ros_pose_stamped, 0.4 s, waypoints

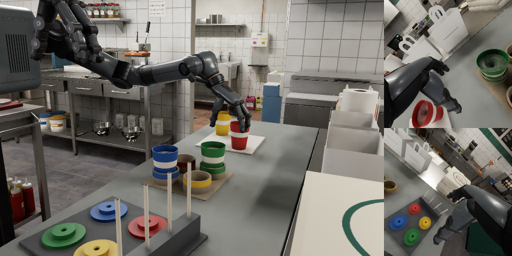R 535 -223 367, 0 0 -100, 100 0 0, 96, tips 17 -13 122, 29 106 123, 6 107 125, -18 107 121. L 692 317 128, -1 -1 -100, -99 15 1, 92, tips 16 8 123, 29 -101 125, 6 -101 125, -13 -41 66. Camera 923 -662 392, -33 91 -26, 94 34 1
right_pose: {position: {x: 0.5355, y: -0.2232, z: 0.3669}, orientation: {x: -0.707, y: -0.707, z: 0.000, w: 0.000}}
right_gripper: {position: 0.0960}
right_thumb: {thumb_x: 0.0168, thumb_y: -0.0127, thumb_z: 0.1219}
right_index: {index_x: 0.0291, index_y: 0.1060, index_z: 0.1235}
right_middle: {middle_x: 0.0056, middle_y: 0.1070, middle_z: 0.1246}
right_ring: {ring_x: -0.0180, ring_y: 0.1068, ring_z: 0.1211}
left_pose: {position: {x: 0.6924, y: 0.3171, z: 0.1279}, orientation: {x: 0.651, y: -0.759, z: 0.000, w: 0.005}}
left_gripper: {position: 0.0920}
left_thumb: {thumb_x: 0.0165, thumb_y: 0.0077, thumb_z: 0.1232}
left_index: {index_x: 0.0285, index_y: -0.1006, index_z: 0.1246}
left_middle: {middle_x: 0.0056, middle_y: -0.1010, middle_z: 0.1247}
left_ring: {ring_x: -0.0131, ring_y: -0.0406, ring_z: 0.0665}

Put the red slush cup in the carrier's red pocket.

right_pose: {position: {x: 0.5356, y: -0.2237, z: 0.3668}, orientation: {x: -0.708, y: -0.707, z: 0.000, w: 0.000}}
left_pose: {position: {x: 0.7050, y: 0.4586, z: 0.1406}, orientation: {x: 0.711, y: -0.703, z: -0.001, w: 0.002}}
left_thumb: {thumb_x: 0.0166, thumb_y: 0.0070, thumb_z: 0.1232}
left_index: {index_x: 0.0290, index_y: -0.1012, index_z: 0.1247}
left_middle: {middle_x: 0.0056, middle_y: -0.1012, middle_z: 0.1247}
left_ring: {ring_x: -0.0133, ring_y: -0.0406, ring_z: 0.0666}
